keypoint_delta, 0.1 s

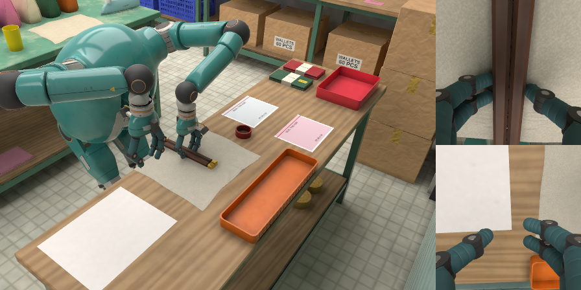R -172 670 829, 1 100 0, 59 0 81, 34, tips 0 -26 146, 12 25 147, -12 25 147. L -82 850 1093, 0 100 0, -59 0 -81, 35, tips 0 27 145, 12 -25 146, -12 -25 146. Base. Camera 867, 2 60 80, 100 -3 0

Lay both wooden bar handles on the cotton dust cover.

R526508513497500496502500503t500499499i500500500m500500500 L500495501497500496502500504t500499500i500499500m500499500 B500500500
